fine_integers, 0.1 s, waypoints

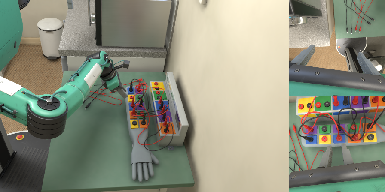R 610 54 144, 50 18 -85, 35 -94 0, 25. L 321 328 412, 0 0 -100, 0 -100 0, 110. Camera 731 -821 931, -2 74 -67, 99 12 10
60985,5420,14371,-28834,-5200,-8313,2451,32076,32817,41158,31397,0,-28,11000

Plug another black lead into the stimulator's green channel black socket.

57465,6115,16211,-29383,-7495,-4300,2451,32075,32840,41103,31407,0,-7,11000
